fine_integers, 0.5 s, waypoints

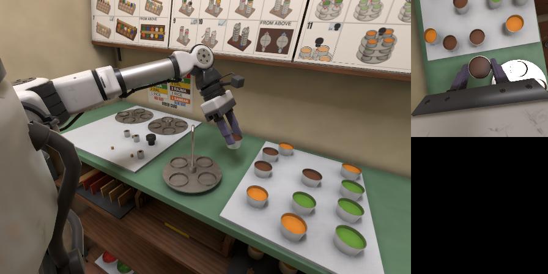R 750 41 106, 2 -54 -84, -100 -4 0, 49. Camera 274 -114 364, 78 40 -48, 48 -88 5
74963,4072,10572,19374,-18728,5694,4883

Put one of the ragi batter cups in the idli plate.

70225,10565,7122,16794,-20682,4903,4045
